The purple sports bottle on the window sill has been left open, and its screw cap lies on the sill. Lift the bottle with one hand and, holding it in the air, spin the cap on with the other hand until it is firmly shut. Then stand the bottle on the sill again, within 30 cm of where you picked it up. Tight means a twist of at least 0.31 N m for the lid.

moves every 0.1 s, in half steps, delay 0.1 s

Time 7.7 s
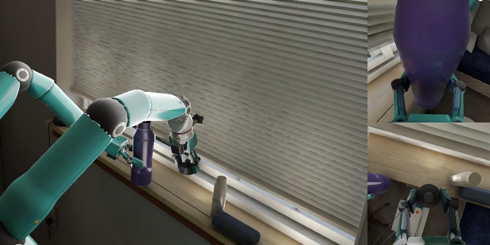C519 R515638560518591536590500456049e465578479 L480651587592531477475500403066e378585577

R470426488500464500500 L495484444500514500500
R468426487500464500500 L497484442500514500500
R464428487500464500500 L497486442500514500500
R460430486500464500500 L497486442500514500500
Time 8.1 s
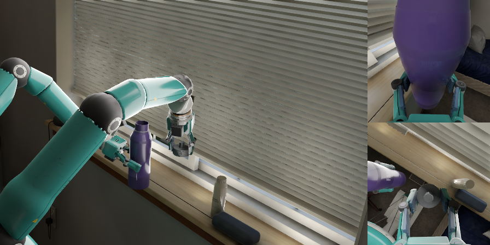C519 R508621557506591540599500485049e461574475 L479649574589531466465500406066e378581573

R456432487500464500500 L497484444500512498500
R451436488500464500500 L497486444498512500500
R446440487498464500500 L499488445498514500500
R439446488498464500500 L497488442500514500500
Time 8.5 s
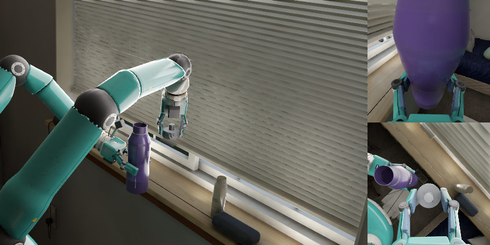C519 R498607554496591541599499511049e459571475 L479646562585531458456500410066e379579570

R431458488500464502500 L496490442500514500500
R427470489500464502500 L495492446500512500500
R430484492500466500500 L495494464500508500500
R438496493500472500500 L497496485
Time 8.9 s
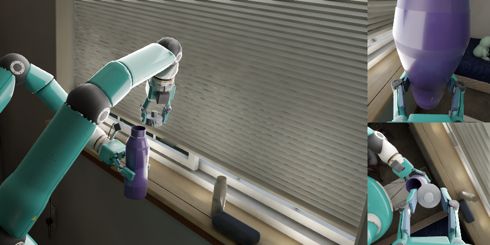C519 R486600552486591538594500534049e455569473 L479645551582531451449500414066e380577568

R456502497500480500500
R474502499500488502500
R488500500
R494500499500498500500
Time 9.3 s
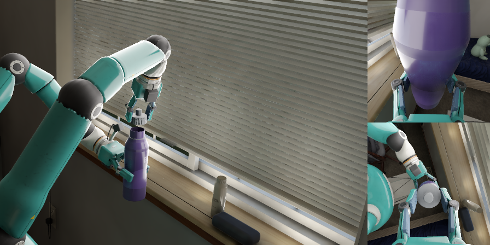C519 R476600551481591536587500549049e453567471 L478645550581531450447500415066e381577567

L498496498
hold
R500496498
R503500496
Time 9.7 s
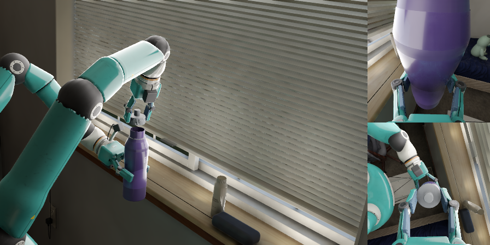C519 R475600551480591535587500549049e452567471 L478645549581531450447500415066e381577567

R505506497
R505508497
R503508496
R501508496
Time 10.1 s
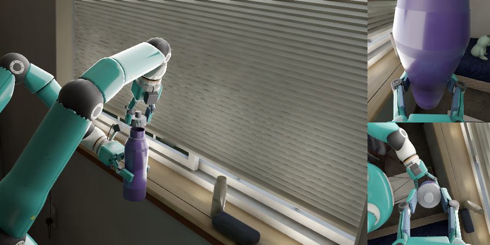C519 R476602551480591535587500549049e453566470 L478645549581531450447500415066e381577567

R501508496
R500508498
R498508500
R498508500
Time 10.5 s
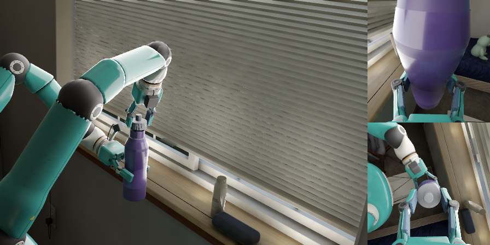C519 R477604551480591535587500549049e453566469 L478645549581531450447500415066e381577567

R498510498
R500510498
R500508500
R498508500
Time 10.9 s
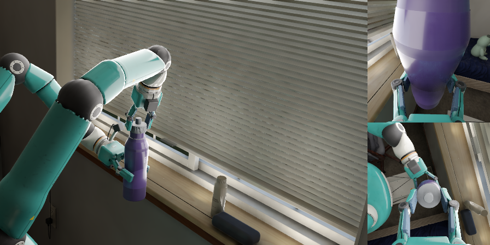C519 R477607551480591535587500549049e453566468 L478645549581531450447500415066e381577567

R498508500
R498508498
hold
hold
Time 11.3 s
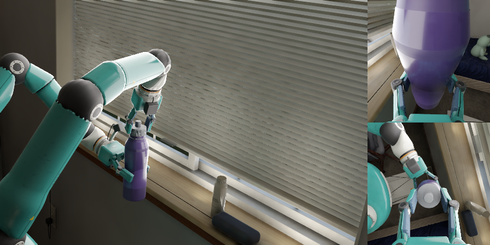C519 R476609551480592535587500549049e453566468 L478645549581531450447500415066e381577567

R500498500500500498514 L498496500
hold
hold
R498496500
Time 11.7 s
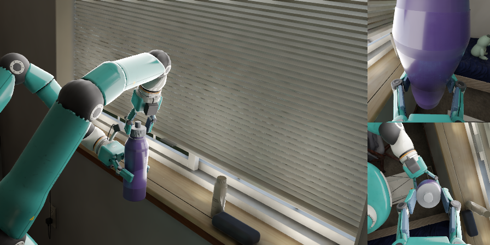C519 R477609551480592535587500549058e453566468 L478645549581531450447500415066e381577567

hold
R498496500498492498500
R498498500493478494500
R498500500484454487500
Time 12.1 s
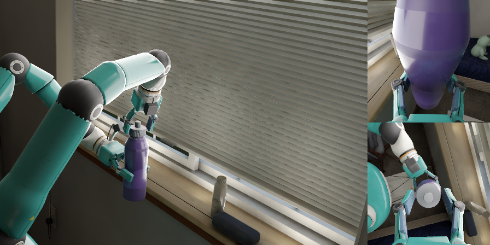C519 R476609551480592533585499553063e453567470 L478645549581531450447500415066e380577567

R498502500476430477500
R498502502474414466500
R498502502477404461500
R498500500485402464500
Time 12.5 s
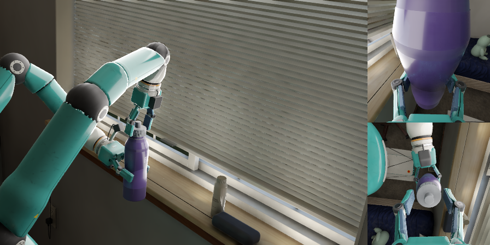C519 R476610551488599509546498589063e452573486 L478645550581531450447500415066e380577567

R498498500493402476500
R500498500498418489500
R500498498499442496460
R500498498500468498460
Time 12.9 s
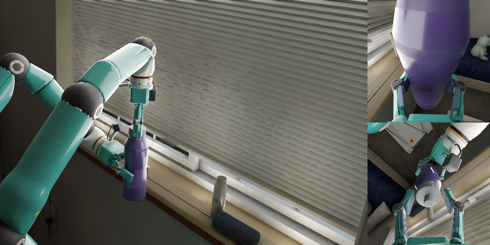C519 R477610551500600500483500599063e450573488 L478645550581531450447500415066e381577567

R498496500500488500460
hold
R498498500500500500460
R498498500502500500490
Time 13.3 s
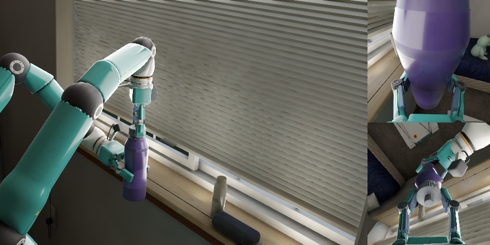C519 R477610551500600500474500596049e449573488 L478645550581531450447500415066e381577567

R498498498500500500490
R498498498500500500490
R498498500
hold
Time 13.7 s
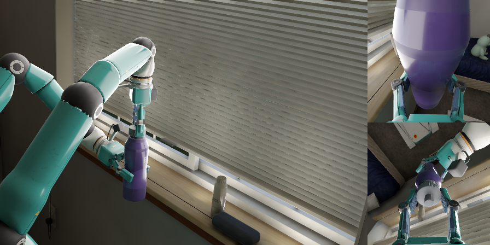C519 R476610551501600500474500596049e449573487 L478645550581531450447500415066e381577567

hold
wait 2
R500498500500518500500
R500498500502540500500
R498498500502568500500
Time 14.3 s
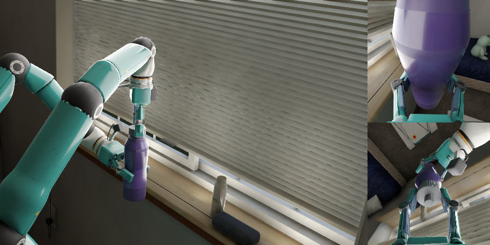C519 R477610551501600500482500598049e449573488 L478645550581531450447500415066e381577567

R498498500502592500500
R498498500502604500500
R498498500502606502500
R498498500502606502500
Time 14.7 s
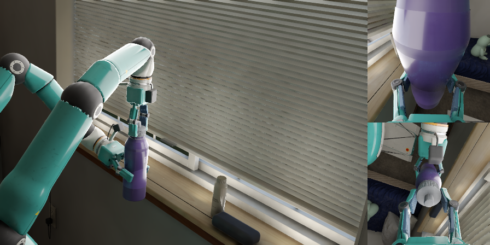C519 R476610551501600500556500583049e449573488 L478645550581531450447500415066e380577567

R500498500502606502500
R500498500502608500500
R500498500502608500500
R498498500504606501500
